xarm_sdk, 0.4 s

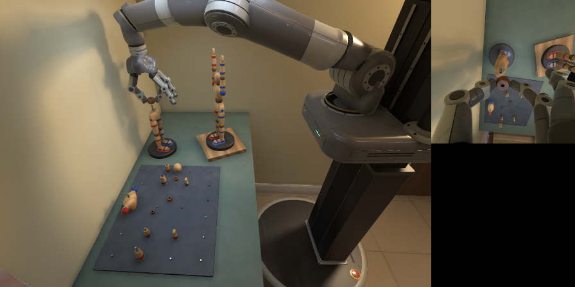R 728 -201 287, -1 0 -100, -100 -5 1, 27, tips 0 -27 175, 30 94 176, 0 23 177, -30 95 177. Base. Camera 432 596 692, 4 -77 -63, -100 -2 -4
arm.set_servo_cartesian([728.1, -201.4, 286.9, 179.6, -0.2, -86.9])
arm.set_gripper_position(148)
arm.move_thumb(0.0, -26.5, 175.1)
arm.move_index(30.3, 94.2, 175.9)
arm.move_middle(0.0, 23.4, 177.1)
arm.move_ring(-30.3, 94.6, 176.7)
base.move(0.0, 0.0, 0.0)

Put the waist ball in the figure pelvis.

arm.set_servo_cartesian([734.8, -215.0, 279.3, 180.0, -0.2, -86.9])
arm.set_gripper_position(66)
arm.move_thumb(0.0, -17.8, 172.4)
arm.move_index(30.3, 94.3, 175.8)
arm.move_middle(0.0, 11.0, 172.9)
arm.move_ring(-30.3, 94.5, 176.7)
